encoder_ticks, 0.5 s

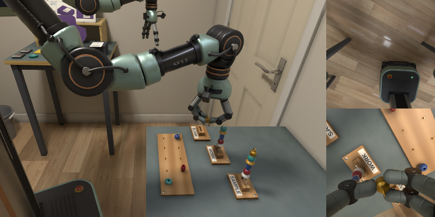R joints 25 29 78 27 -105 -133, 528 -441 140, -1 1 -100, -60 80 1, 6, tips 0 -13 129, 12 11 131, -12 10 130. L joints 52 0 53 0 -105 90, 657 237 208, 0 0 -100, 0 -100 0, 126, tips 0 75 145, 12 -74 147, -12 -74 147. Torso joints 864. Base. Camera 154 -836 502, 42 74 -52, 88 -46 4
2337,2380,2930,2359,858,531,6,0,-13,129,12,11,131,-12,10,130,2640,2048,2654,2047,851,3072,126,0,75,145,12,-74,147,-12,-74,147,864,0,0,2048

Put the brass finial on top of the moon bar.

2474,2335,2733,2275,914,162,0,0,-8,127,12,6,127,-12,6,128,2638,2048,2659,2047,848,3072,126,0,75,145,12,-74,147,-12,-74,147,864,0,0,2048
